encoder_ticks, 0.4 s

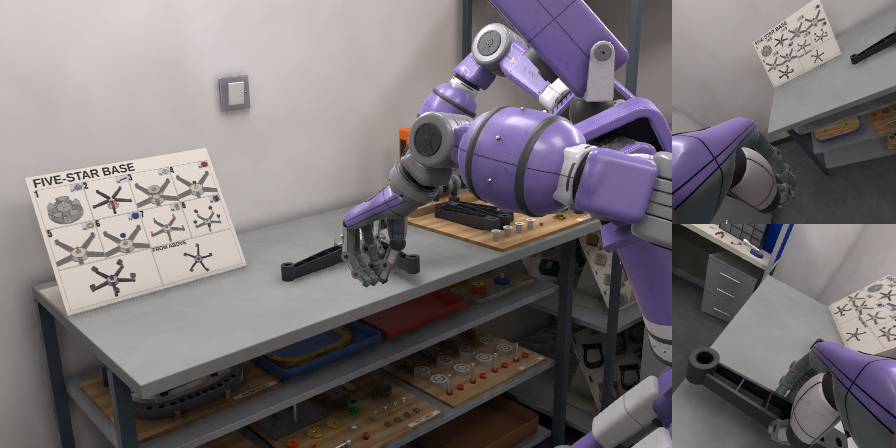R joints -19 143 1 102 -139 -21 -111, 508 -263 50, -5 8 -100, 73 68 2, 24, tips 14 28 124, 23 67 125, 6 68 125, -10 43 56. L joints 92 107 -48 133 95 -61 19, 380 338 222, 0 0 -100, -97 24 0, 0, tips 14 -41 123, 21 -50 125, 4 -50 125, -13 -51 122. Torso joints 389. Base. Camera 151 1255 582, 29 -91 -29, -96 -29 -4
1830,3670,2054,3210,472,1810,786,24,14,28,124,23,67,125,6,68,125,-10,43,56,3096,3261,1501,3566,3126,1358,2265,0,14,-41,123,21,-50,125,4,-50,125,-13,-51,122,389,0,0,2048

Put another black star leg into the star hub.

1812,3653,2075,3216,472,1844,761,9,17,56,114,22,53,121,5,52,119,-10,43,56,3096,3261,1501,3566,3126,1358,2265,0,15,-44,123,21,-48,125,4,-49,124,-13,-51,122,389,0,0,2048
